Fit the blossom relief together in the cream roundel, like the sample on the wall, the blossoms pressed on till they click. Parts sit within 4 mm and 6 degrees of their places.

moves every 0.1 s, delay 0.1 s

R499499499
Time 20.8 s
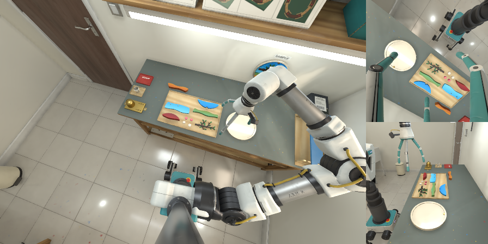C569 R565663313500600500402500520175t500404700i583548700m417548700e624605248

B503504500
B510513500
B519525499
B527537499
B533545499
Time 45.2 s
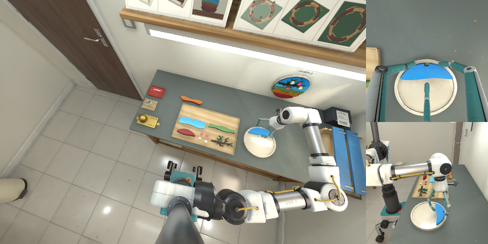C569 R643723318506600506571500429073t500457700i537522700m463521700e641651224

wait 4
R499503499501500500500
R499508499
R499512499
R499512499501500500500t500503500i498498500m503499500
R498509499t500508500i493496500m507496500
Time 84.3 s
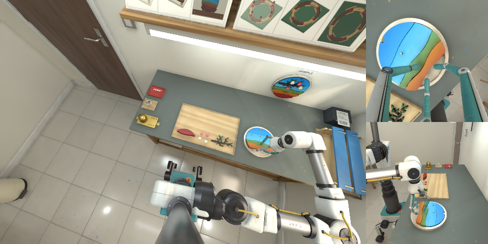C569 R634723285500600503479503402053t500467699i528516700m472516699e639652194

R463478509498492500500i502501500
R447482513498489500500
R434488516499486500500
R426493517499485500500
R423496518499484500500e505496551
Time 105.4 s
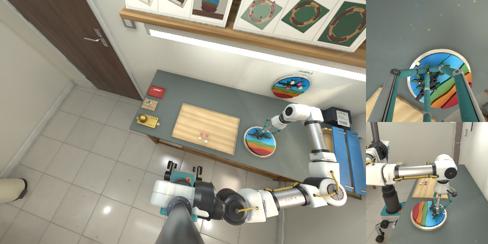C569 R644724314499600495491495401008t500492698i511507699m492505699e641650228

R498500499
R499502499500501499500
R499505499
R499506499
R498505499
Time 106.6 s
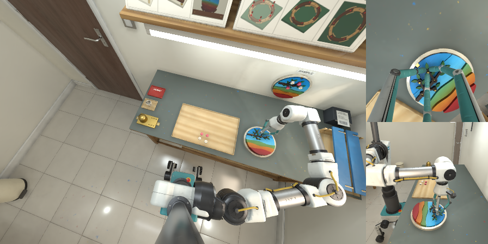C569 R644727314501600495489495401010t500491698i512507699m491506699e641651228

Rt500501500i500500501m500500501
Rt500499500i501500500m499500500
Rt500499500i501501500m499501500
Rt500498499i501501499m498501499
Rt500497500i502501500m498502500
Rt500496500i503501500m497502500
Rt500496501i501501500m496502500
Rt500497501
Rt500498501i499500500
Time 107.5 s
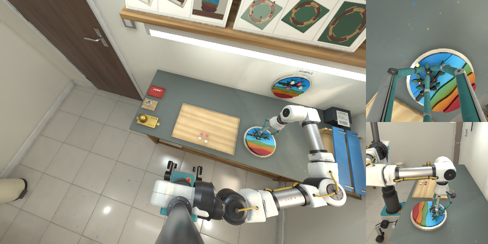C569 R644727314501600495489495401020t500485699i516509699m486509699e641651228

R499495499t500494501i503501500m496502500
R499489499t500493500
R494482499501500500500t500494500
R486475498502499500500t500499500i501501500
R469473498502497501500
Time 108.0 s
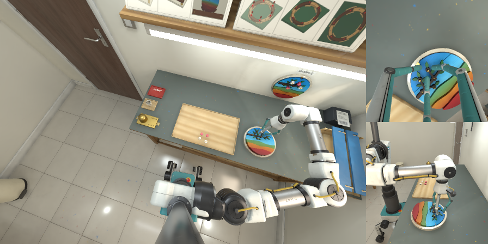C569 R643724314501600496489496401031t500477699i518510699m482511699e641650228

R450474497502495501500
R432480496501493501500e500494502
R420488495501492500500
R415494494501492500500
R413497494500492501500
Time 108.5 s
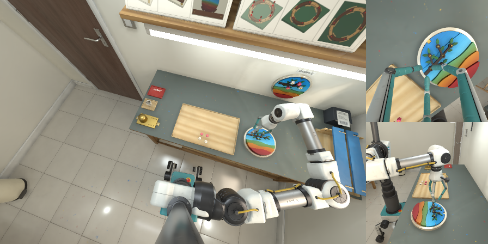C569 R621716314501600498496498400030t500478699i519511700m482511699e641648227

R412498494500492501500
R412498495500492501500e492494535
R412499495500492501500
R413499495500492501500
R413500494500492501500
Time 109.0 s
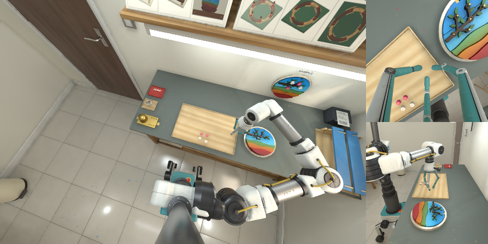C569 R584716313501600499508499400030t500478699i519511700m482511699e638646244

R413501495501492501500e477493555
R416506494501492501500
R422512494501492501500
R436519495500494501500
R454523496500496501500
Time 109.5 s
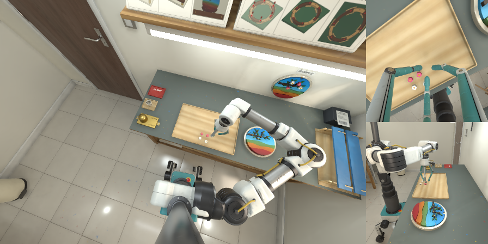C569 R553719312501600500519500402030t500478699i519511699m482511699e628644267

R473521498
R487517498
R495510499
hold
R498501499500499500500
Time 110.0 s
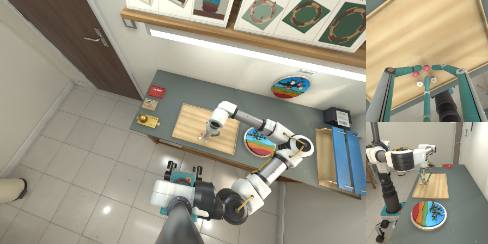C569 R546726311500600500521500402030t500478699i519511699m482511699e625647272

hold
R499499499
hold
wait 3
R499504500500501500500
R499510500
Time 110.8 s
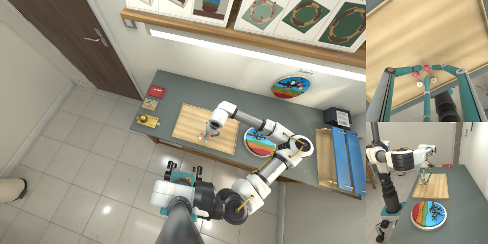C569 R546726311500600500521500402030t500478699i519511699m482511699e625647272

R499514500
R499514500500501500500t500503500i498499500m502499500
R498510499t500508500i493496500m507496500
R498506499t500502499i497498499m502498499
Rt500502499i496498499m504498499
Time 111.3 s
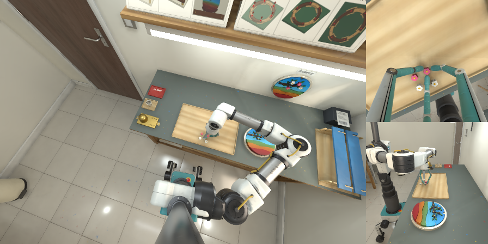C569 R546731311500600499520499402020t500484699i514508699m486508699e625650273

Rt500504500i497498500m503498500
Rt500503501m502499501
Rt500499500i499500500m500500501
Rt500500499i497499499m502499499
Rt500503499i496497498m505497498
Ri496497499m504498499
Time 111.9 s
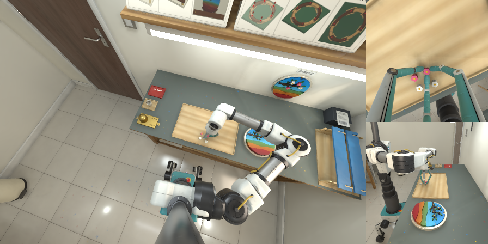C569 R546732311500600500520500402018t500484699i513508699m487508700e625650273

hold
R499493499i496498499
R500483499
R506471500501501500500e508485489
R517461500501503500500
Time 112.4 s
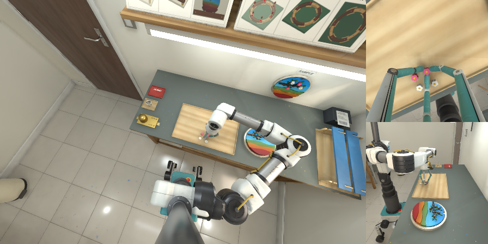C569 R546729311500600500520500402017t500484699i512507699m487507700e625648272

R535460500500507500500
R554465501499510500500
R569475501499513500500
R577486502500514500500
R580493502500515499500e526506439
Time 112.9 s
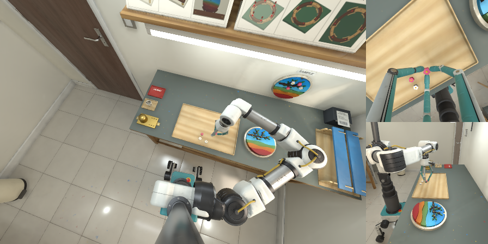C569 R564716312499600500509500400017t500484699i512507699m487507700e635645254

R581497502500515499500e521505442
R582498502500516499500e516505447
R582499502500516499500e512507454
R582499503500515499500e509506460
R582499503500515499500
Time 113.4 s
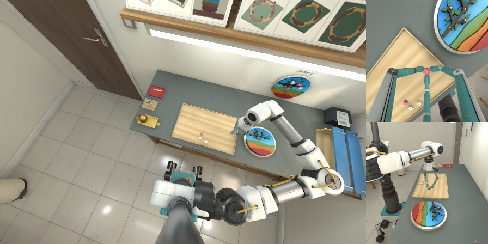C569 R596715312499600500487500401017t500484699i512507699m487507700e640647234

R582499503500515499500
R582499501500515499500
R579502502500515499500
R574505502500514499500
R562510501500512499500
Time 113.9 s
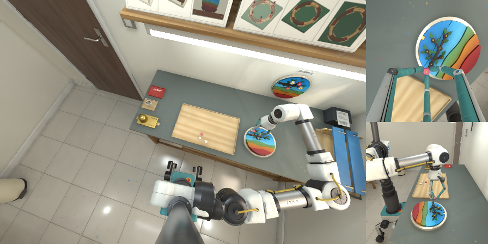C569 R626715313499600500469499405017t500484699i512507699m487507700e641649226

R546513500500509499500
R529513500
R514511500
R505507500
R501503500501501499500
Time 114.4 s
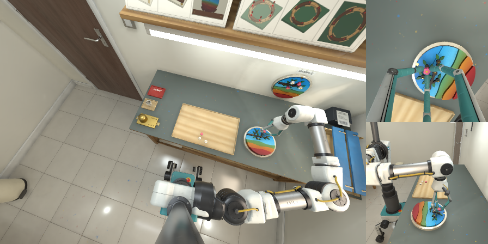C569 R644721313499600499458499409017t500484699i512507699m487507700e641650224

hold
hold
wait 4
R498499499
R498500499500501500500
R498502498
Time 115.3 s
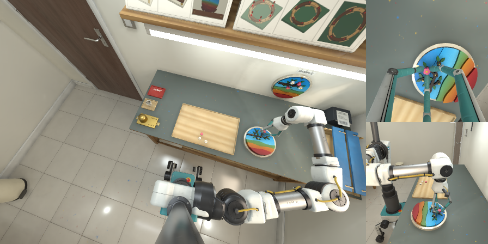C569 R645722314500600500457500410017t500484699i512507699m487507700e641650224

R498504499
R498505499
R499504499
hold
hold
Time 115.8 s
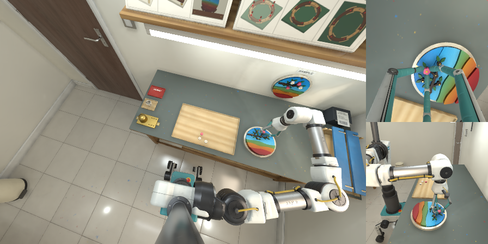C569 R644724313500600500457500410017t500484699i512507699m487507700e641651224

hold
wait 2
Rt500501500i498499500m502499500
Rt500501500i500500501m500500501
Rt500499500i501500500m499500500
Rt500498500i501501499m499501499
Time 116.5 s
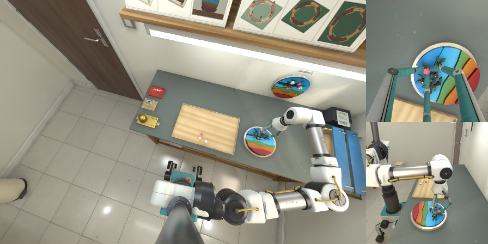C569 R644724313500600500457500410018t500484699i513508700m487508700e641651224

Rt500497500i502501499m498501499
Rt500497500i503502500m497502500
Rm497502500
Ri502501500
R498495500
R498489500
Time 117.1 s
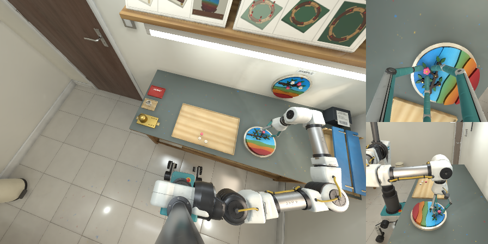C569 R644724313500600500457500410026t500480699i516510700m483510700e641651224

R498487500t500506500i495497500m505497500
R499489499t500511500i491494500m509494500
R499494499t500509497i489493496m511493496
Rt500501500i499499500m501499500
Rt500499500i500500501m500501500
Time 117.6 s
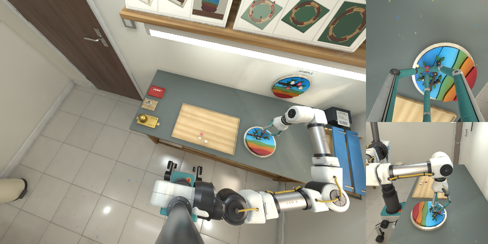C569 R644721313500600500457500410006t500490699i508505698m492505698e641650224

Rt500514496i484491494m516491494
Rt500501501i499500501m500500501
Rt500503499i494497498m505497499
R499500499t500501500i497499499m502499500
R499504499t500499501i502502501m498501501
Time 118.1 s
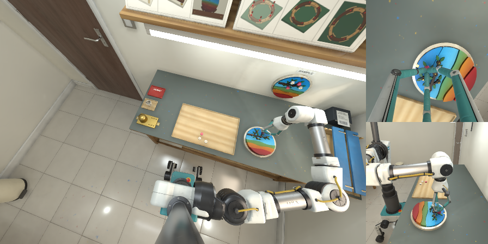C569 R644721314500600500457500410000t500493698i505503698m495503698e641650224

R499508499i503502501
R499510499
R498509499
Rt500499501
R499509499t500498501m498501501
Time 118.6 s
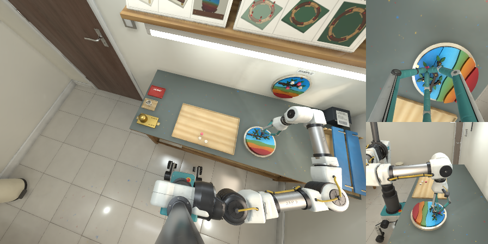C569 R645722314500600501457500410003t500492699i507504698m493504699e642651225

Ri502500502
Rm498501502
hold
Rt500497501m497501502
R499507499i503501502
R499500499t500497502e500497500
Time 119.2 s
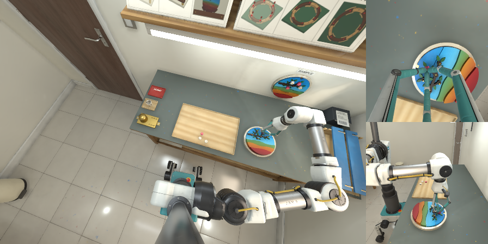C569 R645722315500600501457500410003t500492699i507504699m494504699e642651225

R498492499t500493502i506503502m493504502
R493485498500499500500t500486501i513506502m487507502
R484480497500497500500t500482500i517509501m483510501
R467480495500493500500t500493499i507505499m493504499
R450484495500489500500t500500499i500501499m500500499
